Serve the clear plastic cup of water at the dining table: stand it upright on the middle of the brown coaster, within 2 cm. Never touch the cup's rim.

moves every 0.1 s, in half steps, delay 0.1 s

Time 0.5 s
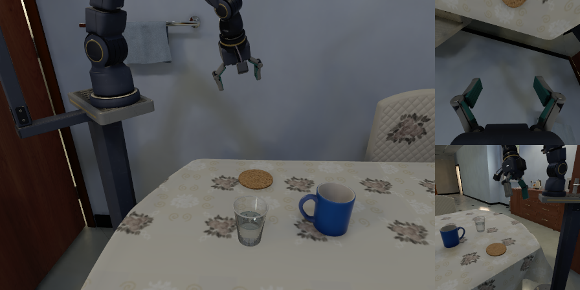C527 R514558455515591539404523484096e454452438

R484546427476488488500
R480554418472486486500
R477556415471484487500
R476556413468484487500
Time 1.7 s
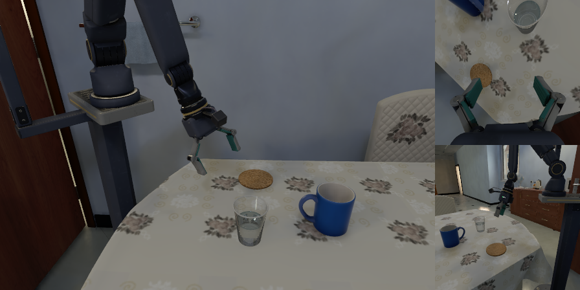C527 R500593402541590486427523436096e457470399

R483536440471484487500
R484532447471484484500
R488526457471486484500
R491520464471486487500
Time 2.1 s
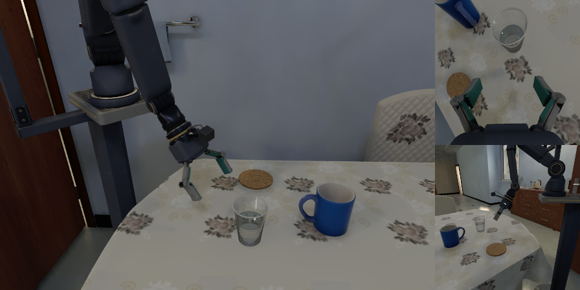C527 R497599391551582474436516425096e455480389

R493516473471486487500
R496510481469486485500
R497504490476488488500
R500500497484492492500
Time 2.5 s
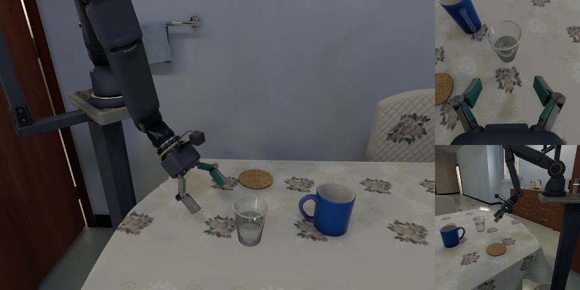C527 R495602386563569464447504415096e456492380

R503500500489494496500
hold
R500500500499500498500
R500500500499500498500
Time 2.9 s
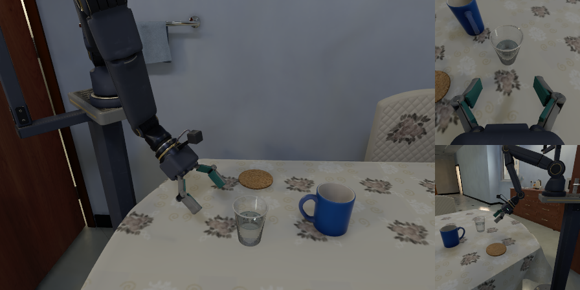C527 R496602386566564462450500413096e456497378

hold
hold
R508504494
R521510487
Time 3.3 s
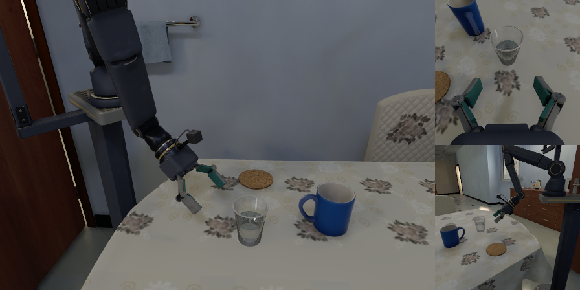C527 R496602385567564461450500413096e457497378

R539518479
R550524470
R558526467
R558526467
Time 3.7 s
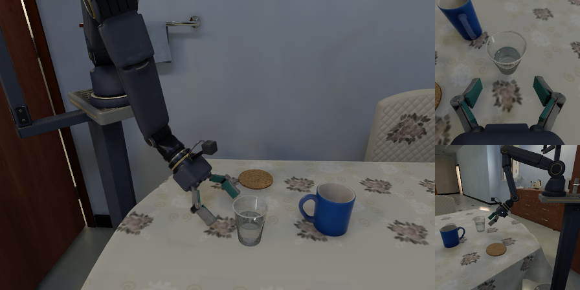C527 R505607380567564461450500413096e460499378

R550520470
R541516478
R527512485
R516506491
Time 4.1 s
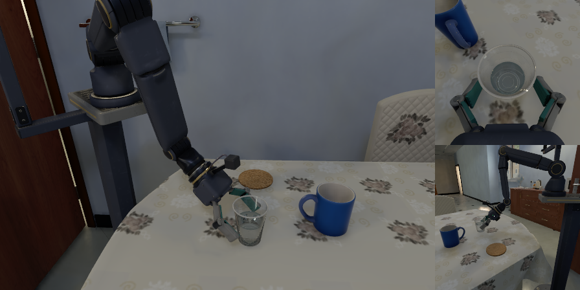C527 R516612374567564462450500413096e465503379

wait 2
R500500500
R500500500500500500460
R500500500500500500460
R500500500500500500460
hold
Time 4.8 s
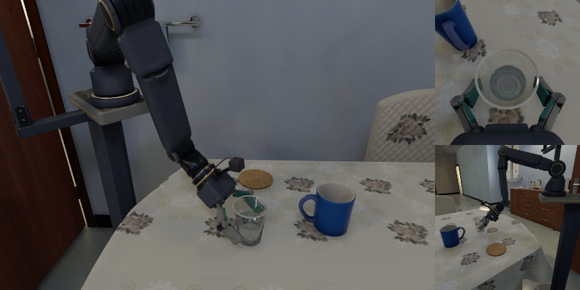C527 R517612374567564462450500413096e466504380

hold
R500500500500500500462
hold
hold
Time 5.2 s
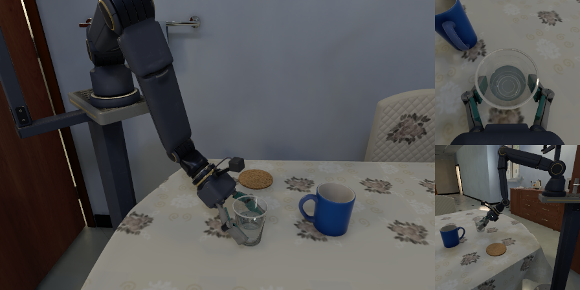C527 R517612374567564462450500413074e466504380

hold
hold
hold
hold
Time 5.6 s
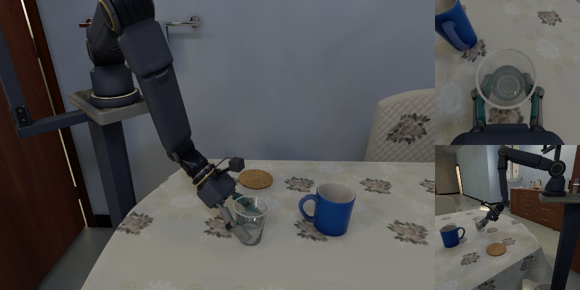C527 R517612374567564462450500413058e466504380

hold
R500500500500500500497
hold
hold
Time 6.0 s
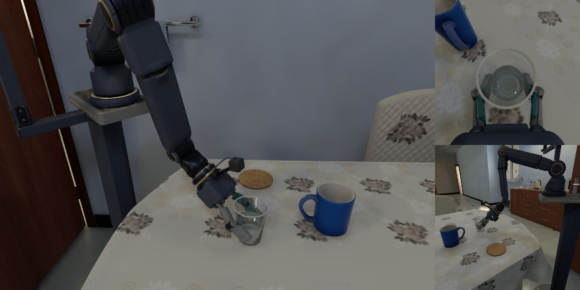C527 R517612374567564462450500413058e466504380

hold
hold
hold
R500492500
R501482502
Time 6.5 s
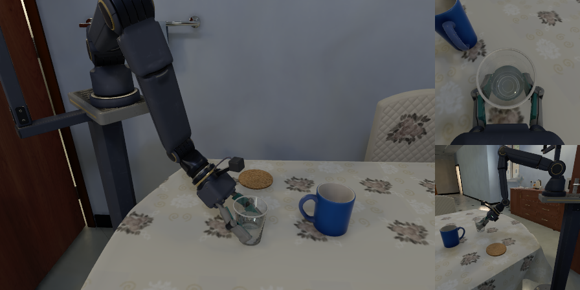C527 R517611374567564462450500413058e466503380

R505470504
R505462506
R505466506
R505478506
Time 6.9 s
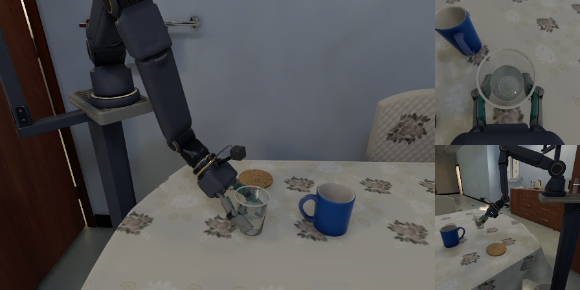C527 R518604375567564462450500413058e465496383

R504490502
hold
hold
R500500510
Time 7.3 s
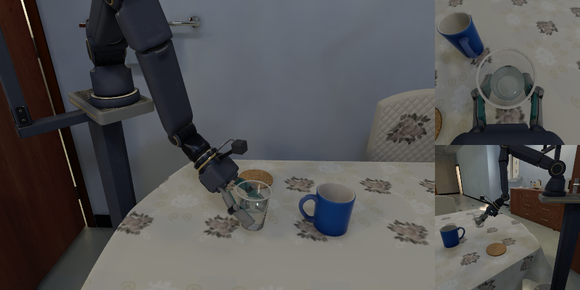C527 R518603375567564462450500413058e465494383

R502498523500502500500
R506498542500504500500
R509496560500504500500
R511494579500506500500
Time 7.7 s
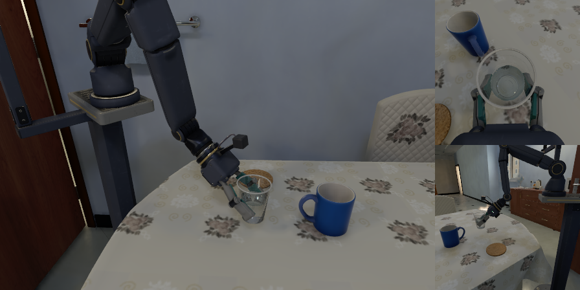C527 R519602382566564460448500414058e468495385

R513494595500508500500
R514494604500508500500e563516545
R515494605500508500500e562520551
R515496605500508500500e565524559
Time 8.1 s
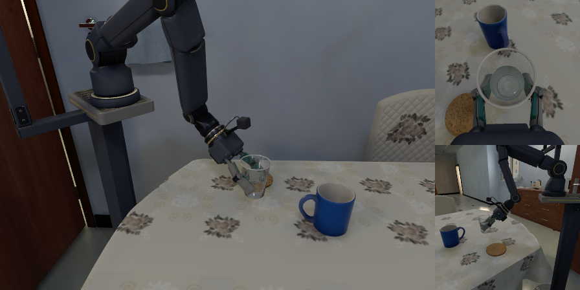C527 R523601406563564456443500418058e485498397

R514500604500506500500e563530563
R514510597500506500500
R513520585500506500500
R508532558500504500500
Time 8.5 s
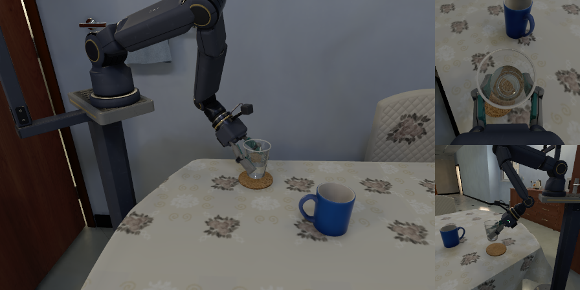C527 R526603428560564453438500421058e498506411

R504540532
R501534514
R501520504502500499500
R500510500
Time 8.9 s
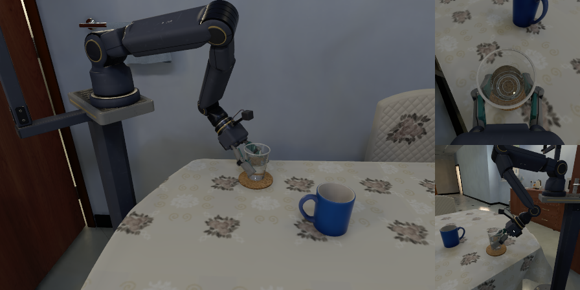C527 R526610432560564452438500422058e502514415

R500502500
hold
hold
R500502500500500500538
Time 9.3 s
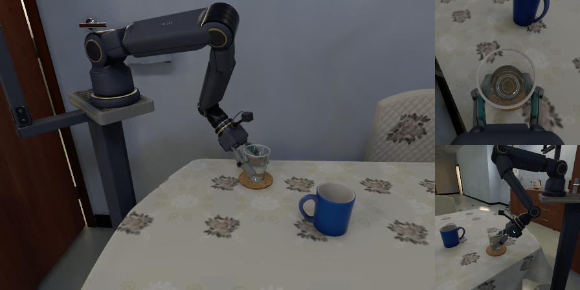C527 R527610432560564452438500422058e502514415

hold
hold
hold
hold
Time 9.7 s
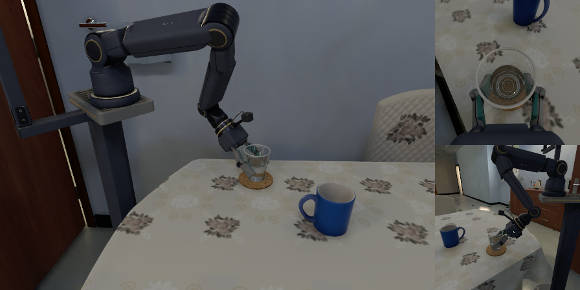C527 R527610432560564452438500422068e502515415

hold
hold
hold
hold
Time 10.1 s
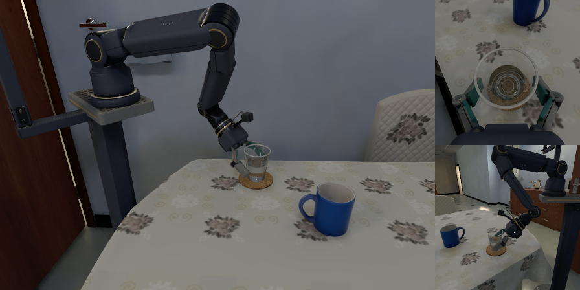C527 R526610432560564452438500422096e502515415

hold
R497496502
R489494508
R474488519e502504506
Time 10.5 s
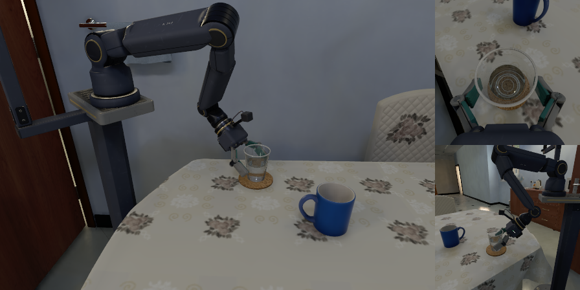C527 R525610433560564452438500422096e502514416

R459480532e506506515
R449470542e510502527
R443462547e513498535
R445454543e512482546
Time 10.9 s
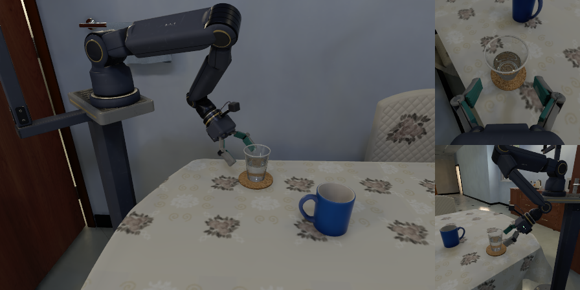C527 R514603442560564453438501422096e504515421

R456448535e507454560
R471452524e500442554
R482466513e494452536
R492480506e494472519
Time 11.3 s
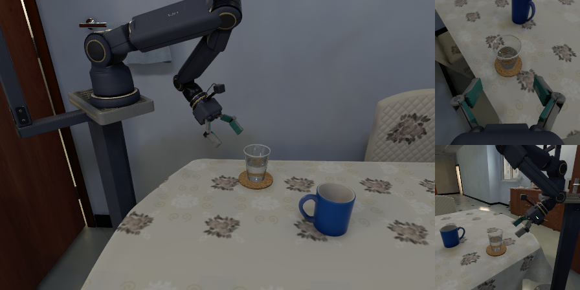C527 R507594447561564453438501421096e505507430

Re498488507
hold
hold
hold
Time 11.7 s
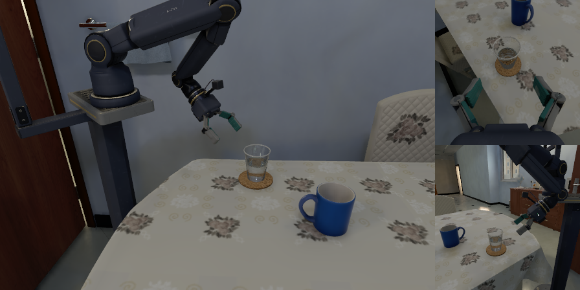C527 R507592448560564452438500422096e505503432

hold
hold
hold
hold
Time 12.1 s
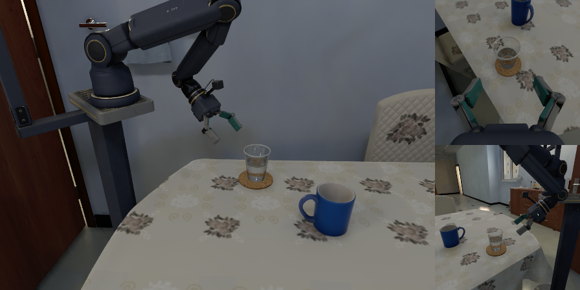C527 R507592448560564452438500422096e505503432

hold
hold
hold
hold
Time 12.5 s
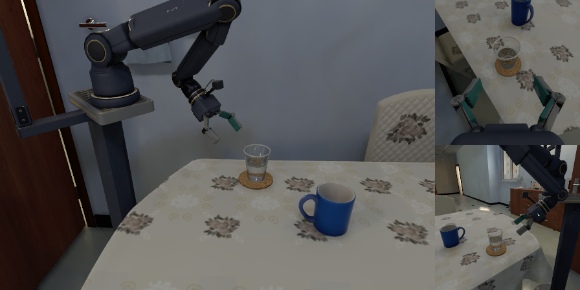C527 R507592448560564452438500422096e505503432

hold
hold
hold
hold
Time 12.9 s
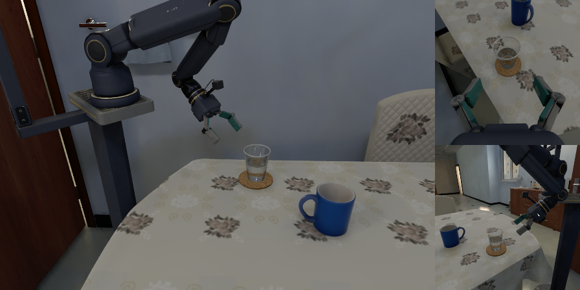C527 R507592448560564452438500422096e505503432

done
